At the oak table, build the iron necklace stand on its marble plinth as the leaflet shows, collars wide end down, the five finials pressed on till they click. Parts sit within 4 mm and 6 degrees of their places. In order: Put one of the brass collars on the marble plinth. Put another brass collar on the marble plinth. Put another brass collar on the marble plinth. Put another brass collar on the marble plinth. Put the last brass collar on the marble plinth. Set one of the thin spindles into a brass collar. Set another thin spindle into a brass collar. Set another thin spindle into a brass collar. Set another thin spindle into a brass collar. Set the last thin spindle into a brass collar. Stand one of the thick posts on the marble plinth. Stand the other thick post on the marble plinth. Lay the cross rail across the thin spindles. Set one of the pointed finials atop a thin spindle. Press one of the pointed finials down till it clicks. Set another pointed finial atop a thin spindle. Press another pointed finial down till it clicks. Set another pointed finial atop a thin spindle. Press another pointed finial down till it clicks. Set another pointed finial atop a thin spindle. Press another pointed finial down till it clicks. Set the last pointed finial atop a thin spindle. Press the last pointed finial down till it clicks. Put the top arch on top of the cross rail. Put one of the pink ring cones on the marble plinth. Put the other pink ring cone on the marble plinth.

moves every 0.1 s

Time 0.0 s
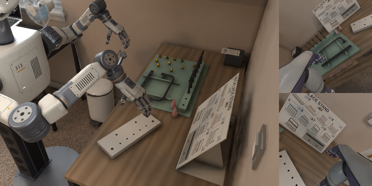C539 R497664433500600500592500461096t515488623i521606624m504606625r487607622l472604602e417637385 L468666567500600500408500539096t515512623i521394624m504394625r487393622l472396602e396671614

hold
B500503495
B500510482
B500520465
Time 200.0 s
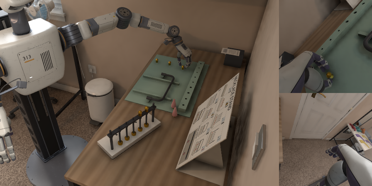C539 R392664386500600500539500408096t515488623i521606624m504606625r487607622l472604602e306638384 L570716591500600500421500561026t515474624i523433625m506433625r490459566l479461560e476642603

L500511500
hold
hold
Lt500493500i500504500m500504500
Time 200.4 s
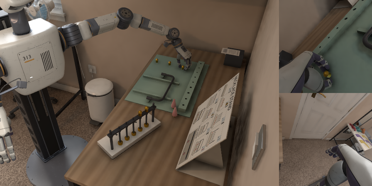C539 R392664386500600500539500408096t515488623i521606624m504606625r487607622l472604602e306638384 L570719591500600500421500561026t515474624i523433625m506433625r490459566l479461560e477642601

hold
Li500504500m500505500
Lt500495500i500504500m500505500
Lt500495500i500504500m500505500
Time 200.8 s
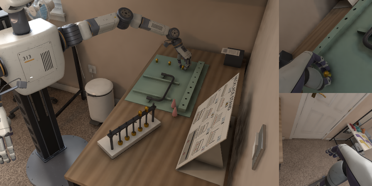C539 R392664386500600500539500408096t515488623i521606624m504606625r487607622l472604602e306638384 L570719591500600500421500561014t515467625i523438625m506438625r490459566l479461560e477642601

Lt500495500i500504500m500505500
Lt500500499i500505500m500505500
Lt500497499i500501500m500501500
Lt501492497i500501499m500502498r500500498l500500498
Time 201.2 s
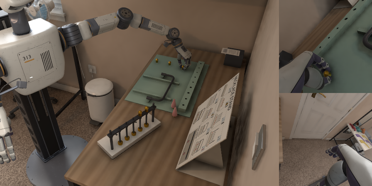C539 R392664386500600500539500408096t515488623i521606624m504606625r487607622l472604602e306638384 L570719591500600500421500561009t515466625i524442626m506442626r490459566l479461560e477642601

Lr500500497l500500497
Li500502499
Lt500494499i499503499m500504499r500500497l501500497
Lt500495499r500500497
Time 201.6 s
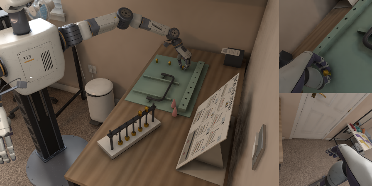C539 R392664386500600500539500408096t515488623i521606624m504606625r487607622l472604602e306638384 L570719591500600500421500561008t516463624i524440625m506441625r490459563l479461557e477642601

Ll500499498
Lr500499497l500499498
hold
L500494499
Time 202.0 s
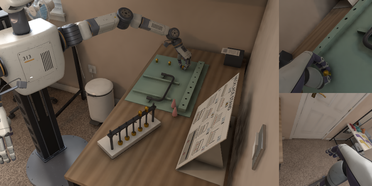C539 R392664386500600500539500408096t515488623i521606624m504606625r487607622l472604602e306638384 L570719591500600500421500561008t515464624i523440625m507441625r490459560l479460554e477642601

L499485498
L495476489499501501500
L487472476
L480473463500501500500
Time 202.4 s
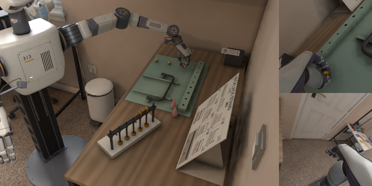C539 R392664386500600500539500408096t515488623i521606624m504606625r487607622l472604602e306638384 L568711587499600499421500562008t515464624i523440625m507441626r490459559l479460554e473644606

L476477455500501499500e477509521
L474483451
L472486448500502500500
L472487447500502500500
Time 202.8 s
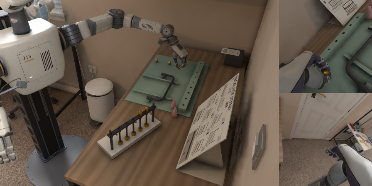C539 R392664386500600500539500408096t515488623i521606624m504606625r487607622l472604602e306638384 L559704568501600500422501563008t515464624i523440625m507441626r490459559l479460554e465646613

L472486447500502501500
L472487447500502501500
L472487447
L472487447500502500500
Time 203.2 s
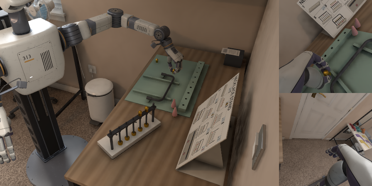C539 R392664386499600500539500408096t515488623i521606624m504606625r487607622l472604602e306638384 L548699548500600500424500565008t515464624i523440625m507441626r490459559l479460554e465645613

L472487447500502500500e508499493
L472487448500502501500
L472486448499502501500
L473486448499502501500
